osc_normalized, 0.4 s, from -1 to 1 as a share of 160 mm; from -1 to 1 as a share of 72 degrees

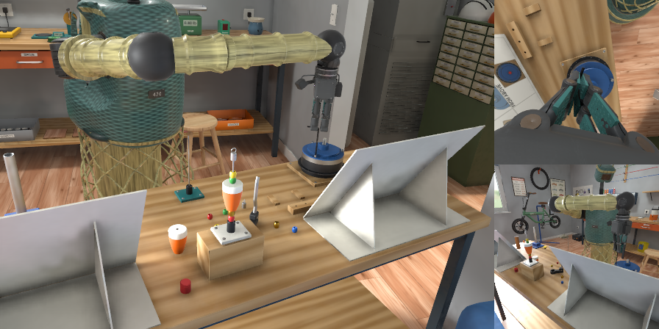R 687 298 182, 0 0 -100, -74 68 0, 3. Camera 1502 -578 613, -72 54 -44, 58 81 5

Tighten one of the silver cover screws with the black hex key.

[0.054, 0.044, -0.004, 0.000, -0.007, -0.133, 1.00]
